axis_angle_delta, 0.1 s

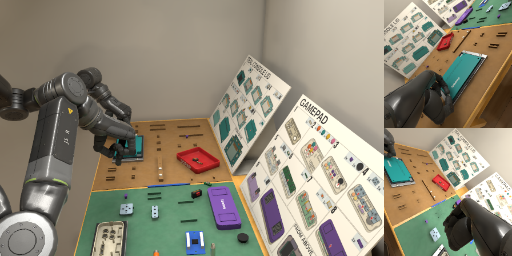R 376 -148 131, 0 0 -100, 98 22 0, 0, tips 21 44 80, 17 47 124, 6 43 74, -10 40 66, -22 38 60. L 442 234 25, 0 0 -100, -80 60 0, 0, tips 17 -35 107, 19 -54 108, 6 -45 63, -10 -43 56, -22 -42 51. Base. Camera 279 -889 538, 33 85 -41, 93 -36 -1

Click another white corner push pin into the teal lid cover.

right position: 0.0 0.0 0.0; thumb: 0.1 0.1 0.0; index: 0.0 0.0 0.0; middle: 0.0 0.0 0.0; ring: 0.0 0.0 0.0; little: 0.0 0.0 0.0
left position: -0.1 0.0 -0.7; thumb: 0.0 -0.5 -0.2; index: 0.1 0.5 -0.3; middle: 0.0 0.0 0.0; ring: 0.0 0.0 0.0; little: 0.0 0.0 0.0
base: 0.0 0.0 0.0
